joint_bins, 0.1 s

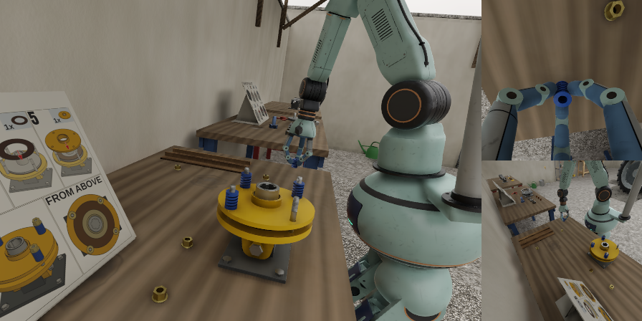R joints 41 20 137 32 21 -33, 244 -200 877, 6 8 -99, 78 -63 0, 17, tips 0 -15 146, 15 8 146, -15 9 146. Torso joints 279. Base. Camera 230 812 1145, 20 -94 -28, -97 -24 11

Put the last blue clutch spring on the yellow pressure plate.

128 128 128 128 128 128 4 128 128 128 128 128 128 128 128 128 128 128 128 128
